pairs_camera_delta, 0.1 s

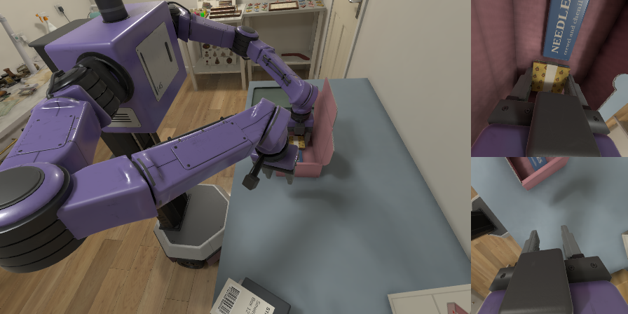R 115 47 559, 29 50 82, 88 21 -44, 46. L 237 -59 847, 10 68 73, -99 -2 15, 64. Base. Camera 623, -10 -67 -73

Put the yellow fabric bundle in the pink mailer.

R: position x=+0 y=+0 z=+0 | L: position x=+0 y=-1 z=+1 rotation rx=+0.0 ry=-0.3 rz=-0.4 grip=+17 | base forward=+0 left=+0 turn_left=+0.0
